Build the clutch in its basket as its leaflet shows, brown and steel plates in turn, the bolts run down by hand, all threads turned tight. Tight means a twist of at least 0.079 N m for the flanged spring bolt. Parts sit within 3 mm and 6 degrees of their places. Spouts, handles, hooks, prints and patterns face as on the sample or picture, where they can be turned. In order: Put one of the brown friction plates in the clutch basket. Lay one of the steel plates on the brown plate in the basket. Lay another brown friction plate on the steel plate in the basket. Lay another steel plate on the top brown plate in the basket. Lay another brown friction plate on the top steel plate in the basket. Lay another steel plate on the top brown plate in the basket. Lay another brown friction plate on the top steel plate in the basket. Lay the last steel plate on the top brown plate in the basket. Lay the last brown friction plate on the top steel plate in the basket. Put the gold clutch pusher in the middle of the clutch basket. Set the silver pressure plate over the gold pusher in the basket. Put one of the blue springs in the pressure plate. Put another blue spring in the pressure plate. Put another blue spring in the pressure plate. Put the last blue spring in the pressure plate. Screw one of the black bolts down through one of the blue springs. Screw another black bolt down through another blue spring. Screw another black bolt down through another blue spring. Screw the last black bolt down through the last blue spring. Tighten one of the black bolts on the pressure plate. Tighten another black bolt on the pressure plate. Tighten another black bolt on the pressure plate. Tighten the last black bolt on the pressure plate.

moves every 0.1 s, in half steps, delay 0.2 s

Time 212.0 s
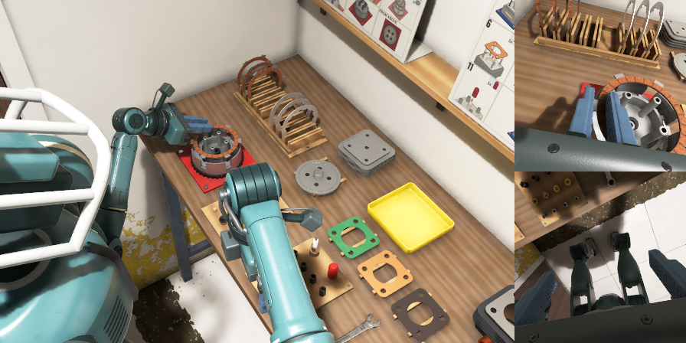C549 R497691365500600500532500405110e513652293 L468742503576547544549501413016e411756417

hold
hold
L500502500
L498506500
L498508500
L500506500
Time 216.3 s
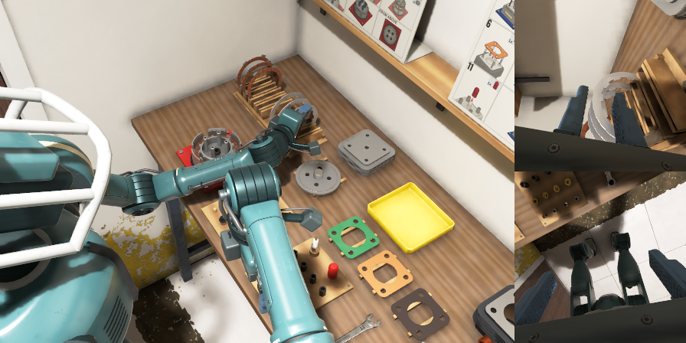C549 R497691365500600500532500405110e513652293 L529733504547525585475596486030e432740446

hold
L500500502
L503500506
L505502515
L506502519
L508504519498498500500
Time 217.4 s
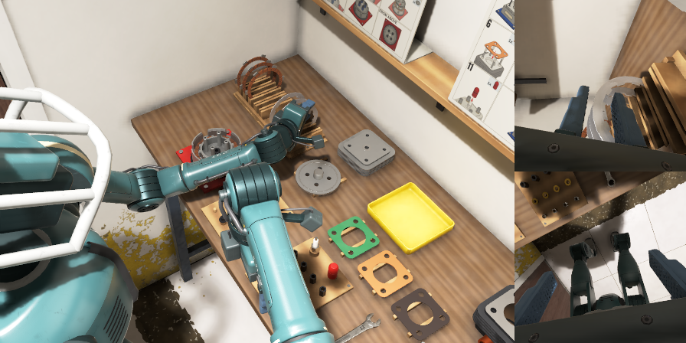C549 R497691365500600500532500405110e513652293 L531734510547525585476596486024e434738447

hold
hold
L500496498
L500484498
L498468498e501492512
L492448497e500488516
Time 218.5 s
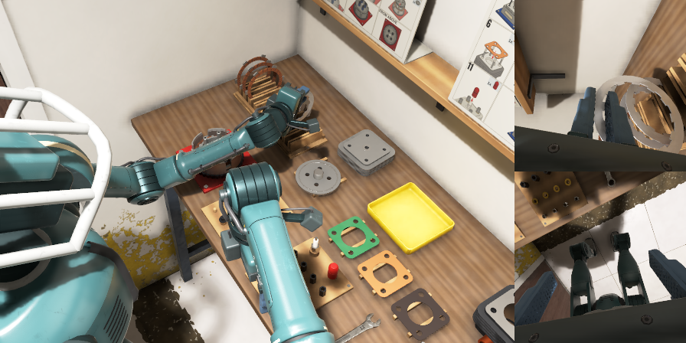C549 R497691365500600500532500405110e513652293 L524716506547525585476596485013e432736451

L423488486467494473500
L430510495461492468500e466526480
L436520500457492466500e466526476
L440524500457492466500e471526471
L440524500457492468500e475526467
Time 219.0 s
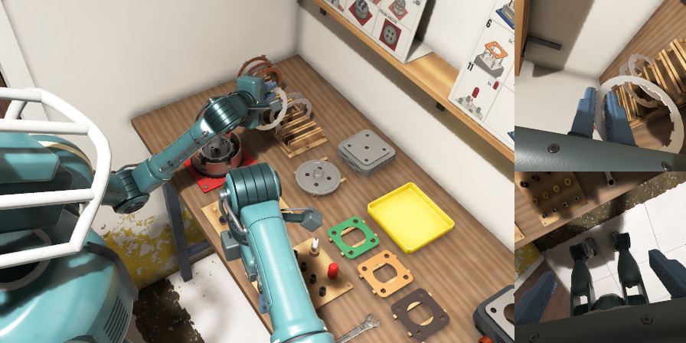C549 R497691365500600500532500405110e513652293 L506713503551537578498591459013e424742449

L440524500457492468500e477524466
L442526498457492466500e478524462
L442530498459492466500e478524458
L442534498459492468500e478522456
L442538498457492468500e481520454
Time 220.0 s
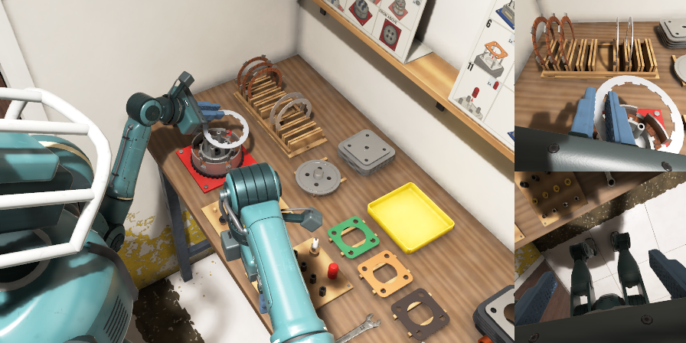C549 R497691365500600500532500405110e513652293 L473731502573549548547515413013e410755425

L486548499489498493500
L496542500496498498500
L500534500
L500520500
hold
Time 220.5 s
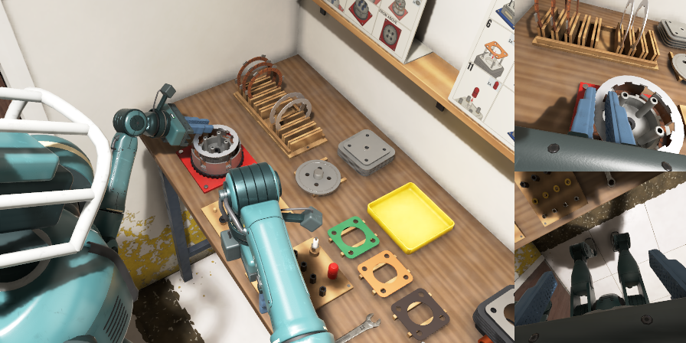C549 R497691365500600500532500405110e513652293 L469741502576547544549501413013e409756418

hold
hold
hold
L500498500
hold
L500498500
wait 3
L500502498498502500500
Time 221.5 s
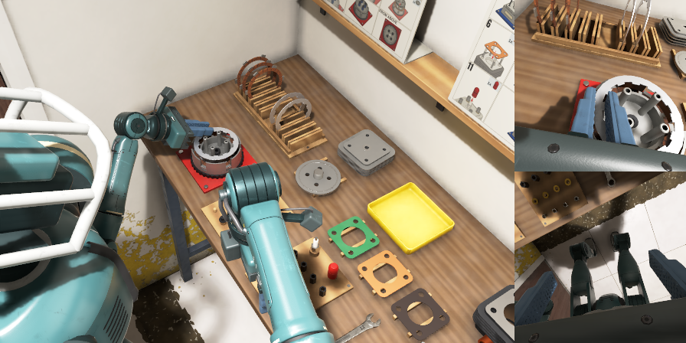C549 R497691365500600500532500405110e513652293 L469743502576547544550501413013e408757416

L500506498
L500508500498502500500
L500506500
L500504500
L500504500500500502510
L500502500500500500505
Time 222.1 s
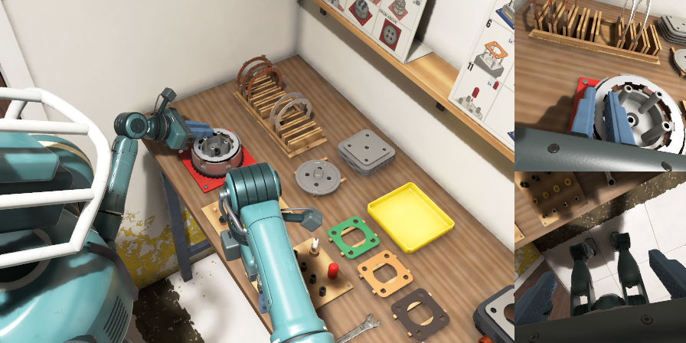C549 R497691365500600500532500405110e513652293 L469744502577548542548500412013e408757416

L500500500500500500500
hold
hold
hold
hold
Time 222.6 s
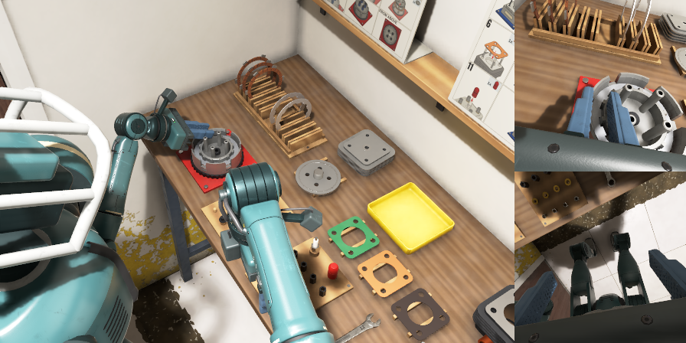C549 R497691365500600500532500405110e513652293 L469744502577548542548500412018e408757416

L500484500
L502466502502500502512
L511452509509502509500
L520450518518506518500e502488559
L531460527527510527500
L539476534533514535500
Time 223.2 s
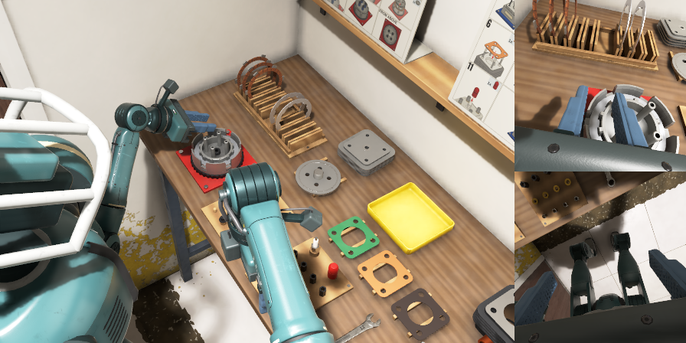C549 R497691364500600500532500405110e513652293 L470737503575550544547506412030e409756421

L543484536536514538500
L543484536538514538500
L543484536538514538500
L543484536538514538500e502468561
L543488536538514538500
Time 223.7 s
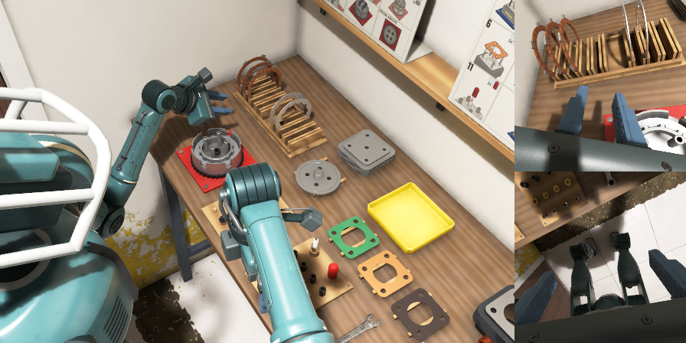C549 R497691365500600500532500405110e513652293 L482730513561558554525551418030e410749442

L543490536538514538500
L543490536536514538500
L543492536536514538500
L543492536538514538500
L545492537538514538500e516464538
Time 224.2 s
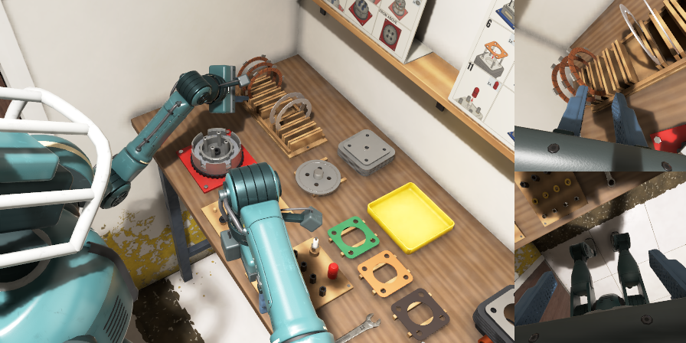C549 R497691365500600500532500405110e513652293 L492728522549557566494578438030e412741453

L546496543536514538500
L547502549533514533500
L545512553526510525500
L541518552517506516500
L530520543507504507500
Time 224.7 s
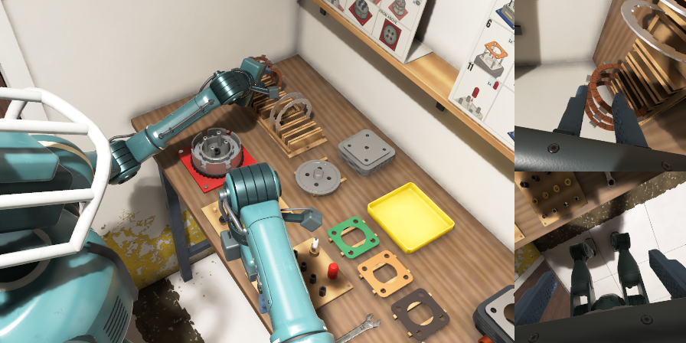C549 R497691365500600500532500405110e513652293 L505728534540548578460586468030e419732462

L519516530
L509510513
L504504502
hold
hold
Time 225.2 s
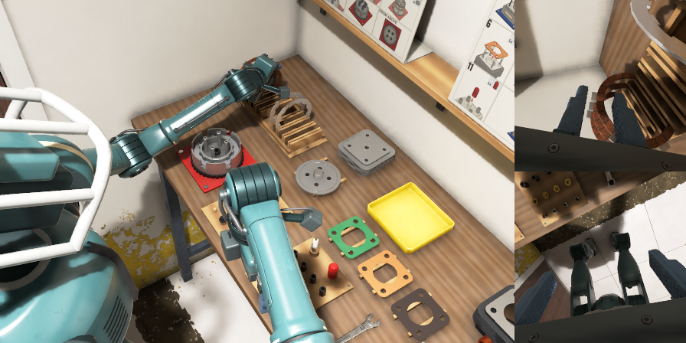C549 R497691365500600500532500405110e513652293 L510731543539545580455585474030e426728464

hold
hold
hold
L500502500
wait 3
L501502506
L505504515
L506506519
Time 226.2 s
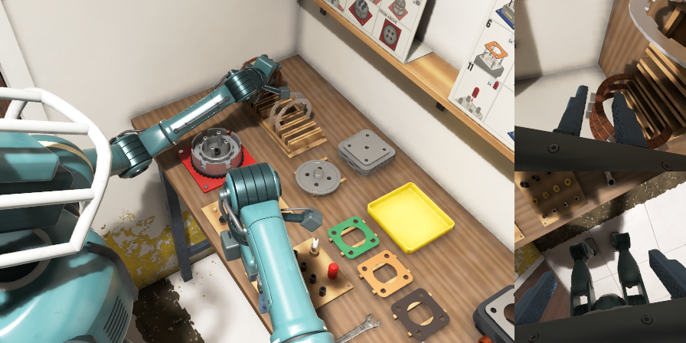C549 R497691365500600500532500405110e513652293 L510732543539545580455585474030e426728464

L506508519
L506506517
L505504515500500500470
L503502508
hold
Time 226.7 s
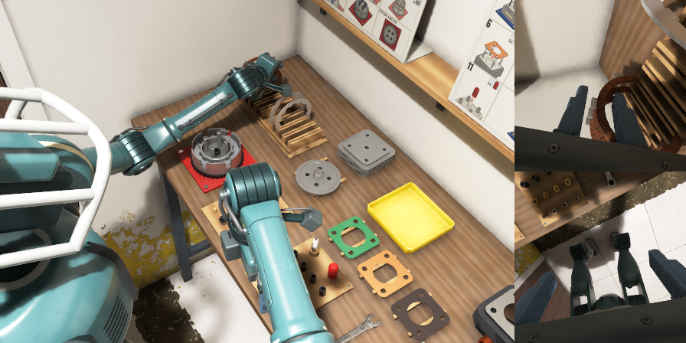C549 R497691365500600500532500405110e513652293 L512733547539545580455585474030e428726464

L500500500
L498498500
L498486500
L498470500
L494450497e497484514
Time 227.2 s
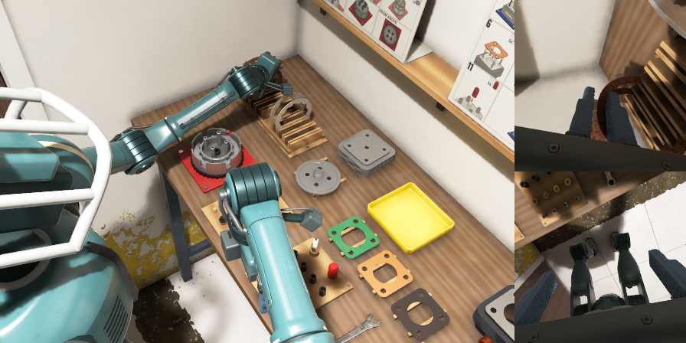C549 R497691365500600500532500405110e513652293 L512733548539546580455585473016e429725464

L487440493e490484517
L471432485e476490516
L454432475e462498514
L439442464493496493500e453506511
L434456455483494484500
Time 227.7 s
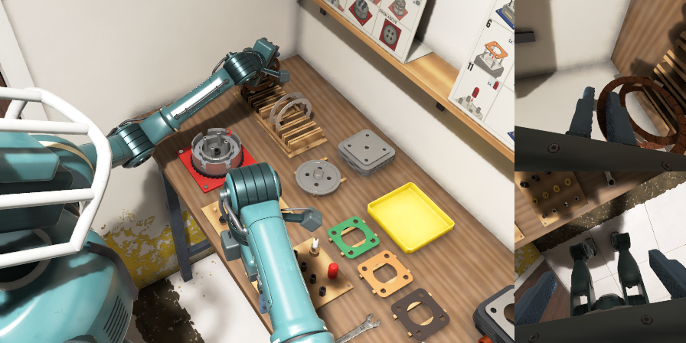C549 R497691365500600500532500405110e513652293 L509721546539545580455585473016e426723467

L442480454475490473500
L452502455469488467500
L460518456465486464500
L464522458463486464500
L466522458463486464500
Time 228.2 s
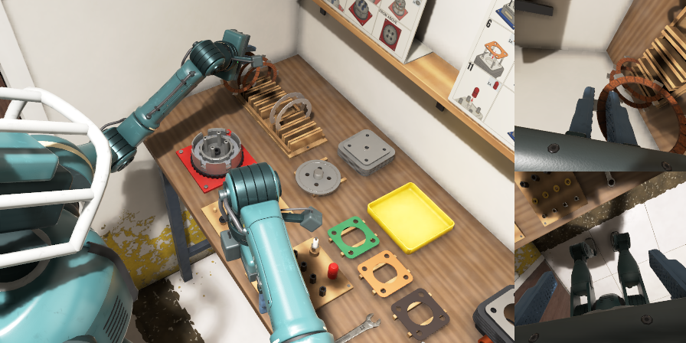C549 R497691365500600500532500405110e513652293 L493712534544552573476586454016e415730465

L466522458463486464500e492540461
L466524458465486464500e490540457
L466526458465486464500e495540451
L468528459465486464500
L468530459465488464500
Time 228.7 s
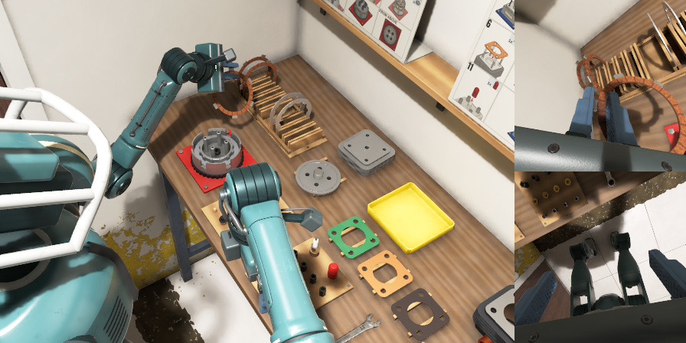C549 R497691365500600500532500405110e513652293 L484717523554557562507571429016e413739456

L468534459465488464500
L468538459465486464500
L468540459465486464500
L468542459465488464500
L470542463467488467500e495524429
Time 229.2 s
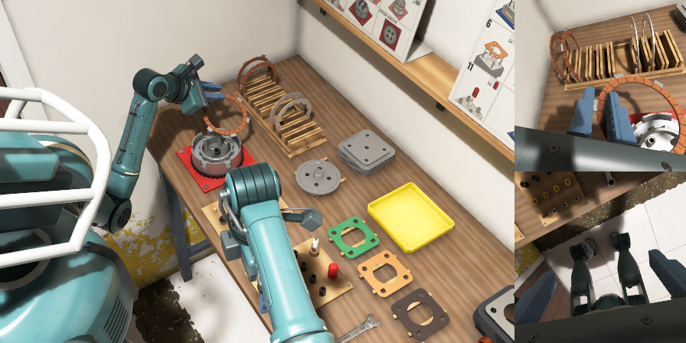C549 R497691365500600500532500405110e513652293 L475725512566555551535537414016e414750439

L473544467473490473500e493518435
L484544480482494482500
L493544491
L498540498
L500532500
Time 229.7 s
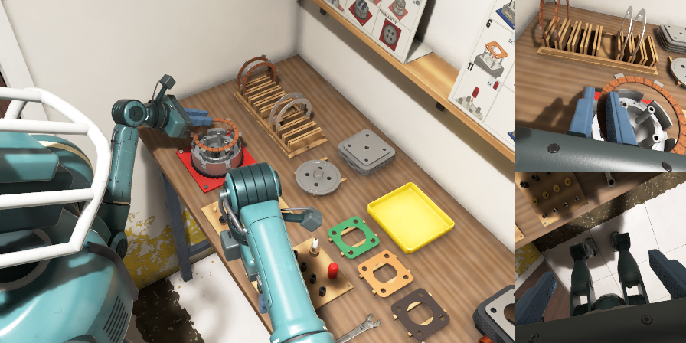C549 R497691365500600500532500405110e513652293 L468736503576548544549502413016e414755420

L500518500
hold
hold
hold
L500502498498500500500
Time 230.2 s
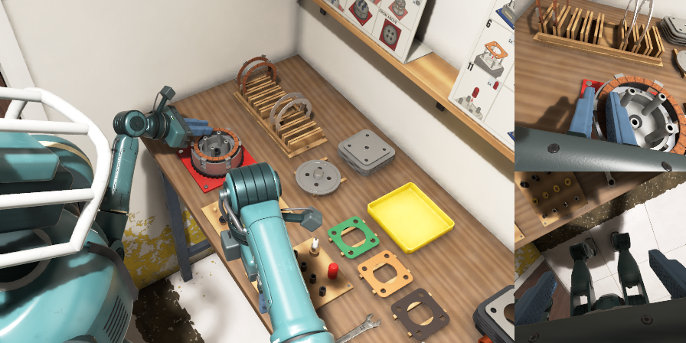C549 R497691365500600500532500405110e513652293 L468743503576548544549501413016e412756416

L500506498
L500508498
L500506500
L500504500
L500502500500500500510
L500502500500500500504
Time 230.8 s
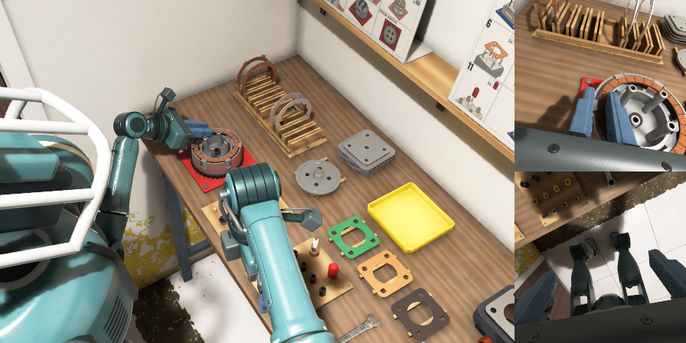C549 R497691365500600500532500405110e513652293 L468745503576548543549501413016e412756415

hold
hold
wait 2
L500484500
L502468500502500500511
L510450501506502505500
